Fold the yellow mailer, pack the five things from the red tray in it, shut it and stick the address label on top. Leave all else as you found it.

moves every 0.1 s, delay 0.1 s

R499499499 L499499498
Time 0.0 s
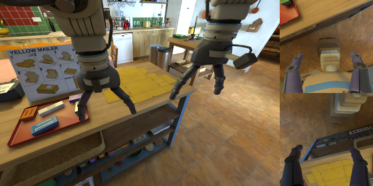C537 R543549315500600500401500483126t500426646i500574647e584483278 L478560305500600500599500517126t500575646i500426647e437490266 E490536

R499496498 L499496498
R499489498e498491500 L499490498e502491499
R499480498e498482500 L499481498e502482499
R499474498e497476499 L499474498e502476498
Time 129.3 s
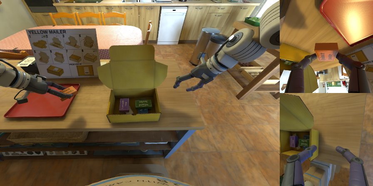C548 R550586335466591524594534504053t500465646i500534647e616516284 L421593332536584540428499569044t500531646i500470646e365528261 E500548

L567493485498519499500e523483536
L568494492499519498500e528487540
L568497497500518497500e532490541
L569498502501519496500e537494542
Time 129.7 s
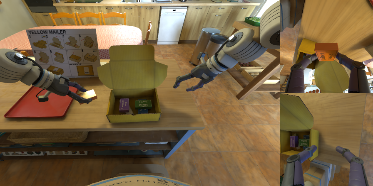C548 R550586335466591525594534504053t500465646i500534647e616516284 L449591327546585527448501586044t500531646i500470646e376522277 E500548

L568498504502518495500e539498539
L569498505502518495500e544501538
L570498506502518495500e548503536
L569499506502518495500e552504532
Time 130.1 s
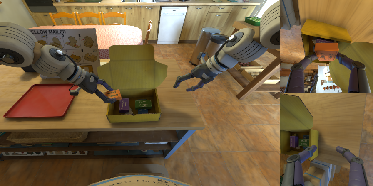C548 R550586335466591525594534504053t500465646i500534647e616516284 L478591329556581515472501596044t500531646i500470646e394521292 E500548

L563503505502516496500
L551513503502513496500
L533524502502509497500
L514533501
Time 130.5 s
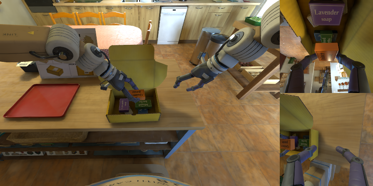C548 R549586335466591525594534504053t500465646i500534647e616516284 L501594330562578503494501600044t500531646i500470646e411526301 E500548

L503535500
L499525499
L499511499
L499502500
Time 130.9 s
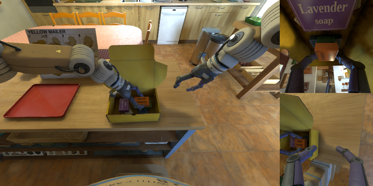C548 R549586334466591525594534504053t500465646i500534647e616516284 L503606330563578503496500600044t500531646i500470646e413533302 E500548

Lt500491498i500514497
Lt500497499i500505499
Lt500501500i500499500
Lt500503500i500497500
Lt500505500i500495500
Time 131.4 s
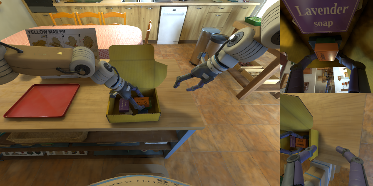C548 R549586335466591525594534504053t500465646i500534647e616516284 L503607331563578503495500600049t500533646i500468646e413533302 E500548

Lt500506500i500494500
Lt500503500
hold
L499495498
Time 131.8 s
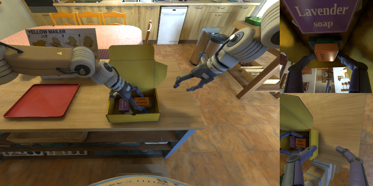C548 R549586335466591524594534504053t500465646i500534647e616516284 L503607331563578503495500600059t500538646i500463646e413533302 E500548

L498476498
R499497500498502501500t500506500i500494500 L495457498t500494500i500506500
R499493506491514507500t500512500i500488500 L482454498498498499500t500488500i500512500
R498490513483527514500t500512500i500488500 L467466496495496498500t500488500i500512500e470483486
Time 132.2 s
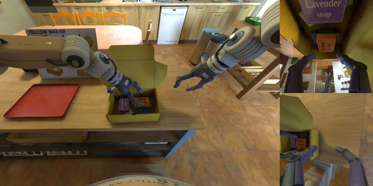C548 R549585336464591522592538496041t500471646i500529647e615516284 L500594330563577503494500600048t500532646i500467646e408526300 E500548

R497488517478534518500t500503499i500496499 L449478495494494497500t500488500i500511500e456490479
R497488517476534518500t500506498i500491498 L438488494493493496500t500497499i500505499
R497487518475534517500t500502500i500498500 L431492493492492496500t500487496i500519494
R497487517474533516500t500506499i500493499 L431492493491492496500t500497499i500504499
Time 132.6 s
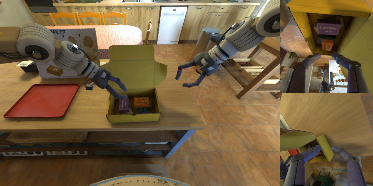C548 R548580343450586513565547441024t500479645i500520646e614520287 L477587328567574503484510598023t500520644i500481645e388524289 E500548

R498488517472532515500t500500501i500500501 L432492494491492496500t500488497i500516495
R498488517471531514500t500502499i500496499 L436491497491492497500t500505502i500495503
R498488517470531513500t500499501i500502501 L445487508492493497500t500495499i500508498
R499489516469529511500 L456481521492493496500t500506503i500491504
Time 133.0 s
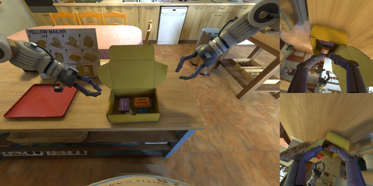C548 R547575351437578504521522405020t500481645i500518646e607522293 L451583329570571503474522594012t500516644i500487644e374526276 E500548

R499490517466528511500e456495520 L469475536491493496500
R498489518466527510500e449496519 L479471548491493497500
R497488521470525509500 L489471554492493498500
R494489522475522508500 L494473553493493498500t500501500e560483542
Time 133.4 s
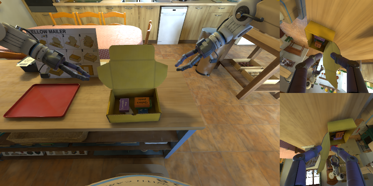C548 R546571359426567496482475405023t500480646i500520647e589521300 L441573347574567501466535587022t500520646i500481647e385520285 E500548

R494493516485514505500 L500481539
R495497510496507502500 L504490522
R497499503 L505497508
R498499499502502500500
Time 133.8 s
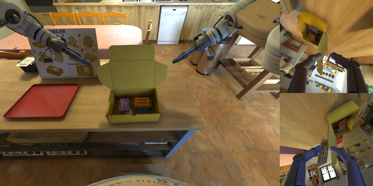C548 R543569364423564498472463412023t500480646i500520647e581525302 L441568358575567501464539585023t500520646i500480647e399518293 E500548

R499499497501501500500
hold
hold
hold
hold
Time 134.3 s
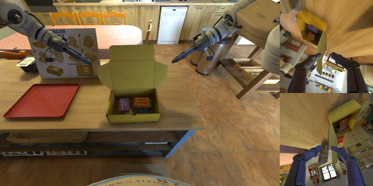C548 R543569365423564499471463412023t500480646i500520647e581525302 L442568359575567502463539585023t500520646i500480647e399518294 E500548

R500499496
R499499495 L500499497
hold
L501499497
hold
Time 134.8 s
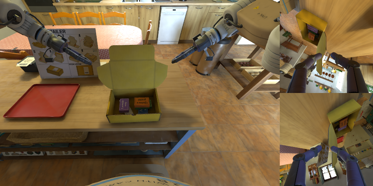C548 R543569364423564499471463412023t500480646i500520647e582525302 L441568358575567502463539585023t500520646i500480647e399518294 E500548

hold
R491507494500498501500 L510510497502501497500
R481515491500495503500 L519519497504501495500
R475519490e488515504 L523522496504501495500
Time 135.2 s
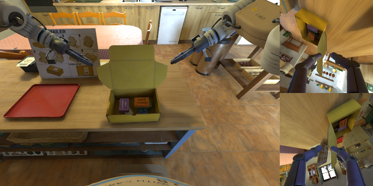C548 R539573363422563496474463411023t500480646i500520647e580527303 L445572358577564503466538586023t500520646i500480647e396521294 E500548

R477514490e487510503 L522516495502500498500
R485509491501500500500 L516509495
R493503493t500505500i500495500 L509503496t500495500i500505500
R498501495 L505500497
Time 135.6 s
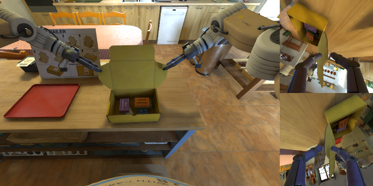C548 R533578361422562496476463410021t500481646i500519647e577530304 L452578357578563503466537587021t500519646i500481647e394526293 E500548

Rt500506500i500495500 Lt500495500i500506500
Rt500505500i500495500 L501499498t500495500i500506500
Rt500505500i500495500 Lt500495500i500506500
Rt500505500i500495500 Lt500495500i500506500
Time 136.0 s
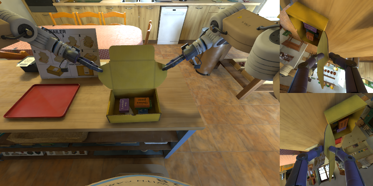C548 R532578361422562496476463410008t500488646i500513647e577530304 L452578357578563504466537587007t500512646i500488647e394526293 E500548

Rt500505500i500495500 Lt500495500i500506500
Rt500506500i500495500 Lt500495500i500506500
Rt500501500i500494500 Lt500495498i500509496
Rt500511494i500484492 Lt500484491i500525485
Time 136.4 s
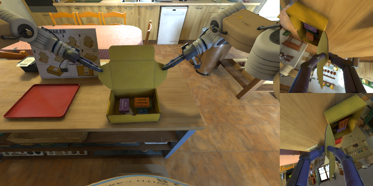C548 R532578361422562496476463410001t500492647i500509648e577530304 L452578357578563504466537587001t500509647i500491648e394526293 E500548

Rt500522487i500469480 Lt500474483i500537472
Rt500530480i500460469 Lt500472481i500539470
R501499497500501500500i500461470 Lt500472481i500540470
R500498496500504497500i500461470 L501497496499496503500t500472482
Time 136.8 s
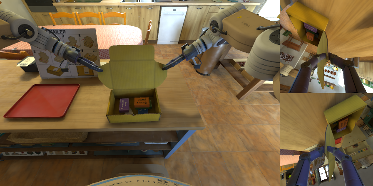C548 R532578361422562496476463410000t500494645i500507646e577530304 L452578357578563503467537587000t500507645i500494646e394526293 E500548

R499496494499508494500e497495500 L502496493498493506500
R498497489497508492500e500494499 L503495492498492508500
R497501484495507491500e526500497 L504495492498492508500
R498497487498507491500e544506494 L505495492498492508500
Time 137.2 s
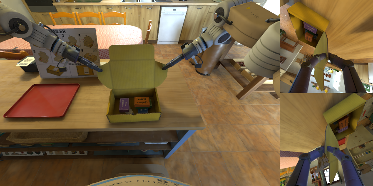C548 R532577359428569501463462415000t500494645i500507646e580527303 L453577355571570509454536581000t500507645i500494646e391524291 E500548

R499494490500509491500e540510494 L506495492497490508500
R496492488498516486500e528503494 L509493489495484513500
R491490484496523482500e512491495 L512491486494478517500
R487489483496528480500e495478497 L515491484493473519500
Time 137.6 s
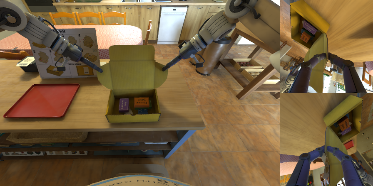C548 R531576355441580510444468424000t500494645i500506646e592530301 L454575352558580517436532570000t500507645i500494646e389521288 E500548

R484491484495529481500e476468499 L517492486493471519500
R481493486494530482500e457461500 L521493488492470518500e549469513
R480494488494526484500t500522487i500469480e448461497 L523493490493474516500t500479487i500531480e556466509
R489492491499510491500t500508497i500488495e471470494 L513493492498491510500t500492497i500512495e533477502
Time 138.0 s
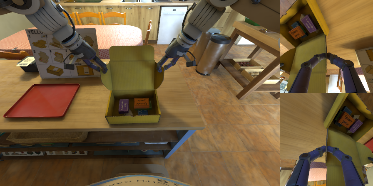C548 R524573350475594523409485460000t500494645i500506646e581515299 L461573348523594525406515530000t500507645i500494646e406507292 E500548

R503491494505489499500t500499500i500501500e509482491 L499493493504511502500t500501500i500499500e496493494
R519492492509471504500t500497500i500503500e543490487 L484492489509529497500t500503500i500497500
R529493488512461506500t500496499i500504499e558500484 L475493486513539495500t500504499i500496499
R533496490513457507500t500483499i500517499 L469496489514543495500t500517499i500482499
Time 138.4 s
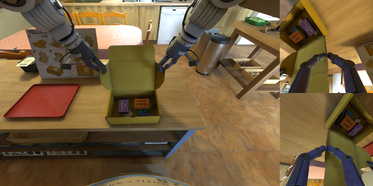C548 R530571347465591524427490432003t500490646i500509646e595510294 L456571344533591527421510561003t500511646i500491646e395507286 E500548

R532499497513457507500t500472499i500527500 L469499495514543495500t500528500i500472500
R528503509513458507500t500476501i500525501 L472503506514542495500i500475501
R523506517513458507500 L476506515514542494500
R513510524512461506500 L485509523513540495500t500504500
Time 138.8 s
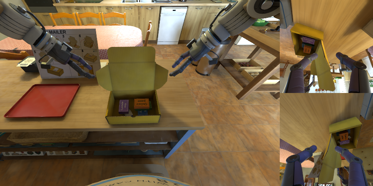C548 R540572350445582512480501402057t500462646i500536647e606515291 L445572346554582518470498596057t500538646i500464647e384513281 E500548

R503511528512465505500t500499500 L495510528512536496500
R495511531512469505500 L503511531511532496500
R491509530513473505500 L506510530511528496500
R492505520512482503500 L506506521508520497500
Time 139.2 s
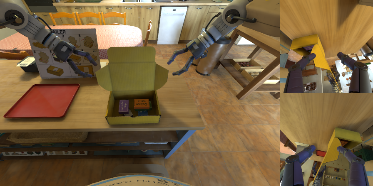C548 R539577362436577497525517405060t500461646i500538647e585519300 L445577358564577502517484597060t500539646i500462647e401516294 E500548

R496502508509492501500 L504502510505511499500
R499500501505498501500 L503499502503504500500
hold
R500500498501501500500
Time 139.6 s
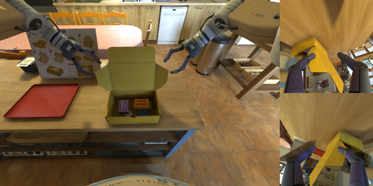C548 R538577365436577498532525409060t500461646i500538647e582521301 L446577361564576498527479594060t500539646i500462647e407519297 E500548

R500499498
hold
R498499495 L503499496501500500500
R488497486503498501500 L514497489506501500500
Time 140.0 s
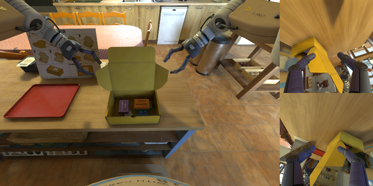C548 R538578365436577499532526409060t500461646i500538647e583521301 L446578361564576499527479594060t500539646i500462647e407519297 E500548

R478494477506496501500 L524494482511501499500
R478492476 L523492481509501500500
R485494482502499500500 L516493485504501500500
R491497488 L511495490
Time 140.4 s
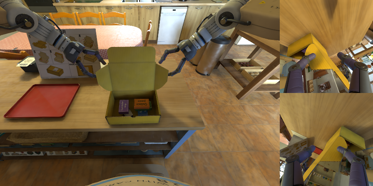C548 R530576358435576501535531412060t500461646i500538647e591518299 L454576356565576506528469591060t500539646i500462647e397516292 E500548

R493497489501500501500 L510496490501500500500
R492496488 L510496489
R490495486502500501500 L512496487502500499500
R486496487502500500500 L514496488502500499500
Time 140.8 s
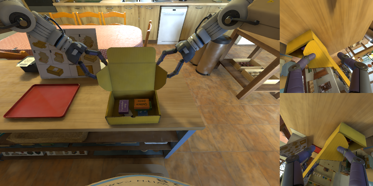C548 R526575354435576503534533412060t500461646i500538647e596518297 L458575352565576507528467590060t500539646i500462647e393516290 E500548

R484497488502500500500 L516496490502500500500
R484497491 L517497492502500500500i500500499
R485499491504499501500 L517498492504500499500
R491501481514498504500 L511501482514502497500e478506486
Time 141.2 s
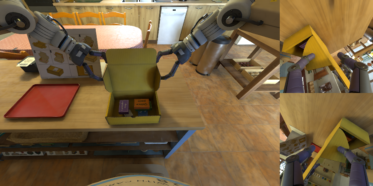C548 R520574350435576505535536414061t500461646i500539647e597518297 L465574348565575510528464589061t500539646i500461646e392517289 E500548

R498503469525497506500i500499500 L505503470525503496500i500501500
R502505462531495508500 L502505461531505494500
R502508461532493509500 L501507461532507493500i500500501
R502513464530491510500 L501513465531509493500
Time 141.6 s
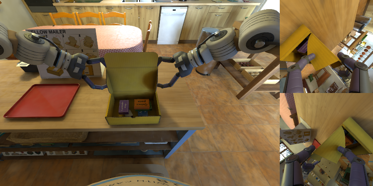C548 R520576338427562529535570438061t500461646i500539647e617527287 L466576336571562534530430565061t500539646i500461646e374524276 E500548

R502516468529489509500i500499500 L501517468530510493500i500501501
R502520471528487508500 L501520471528513494500
R502524473528485508500i500498500 L500523473528516495500
R502527477527482506500 L500527477528518496500
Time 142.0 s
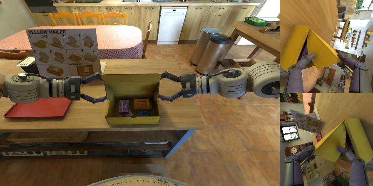C548 R520583326415540536533591477062t500460646i500539647e629543277 L466584325582540541532409525061t500539646i500461647e365539264 E500548

R502526481525482504500 L500526481525518497500
R502517488516487503500t500502499 L500518488516513498500i500501500
L500508494507506499500t500499501
R500501498 L501501498
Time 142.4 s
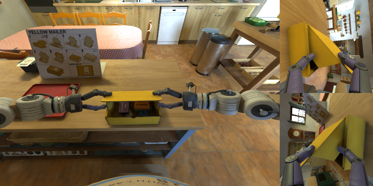C548 R521590321409529528532595505062t500460646i500539647e630551273 L466591320589528535531405497062t500540646i500461647e364545262 E500548

Li500501500
Rt500502500 L501499499t500498500
hold
Ri500498500
R501499499 L502499499t500498499i500502499 B500501500
R503499500 L505499500 B499503500
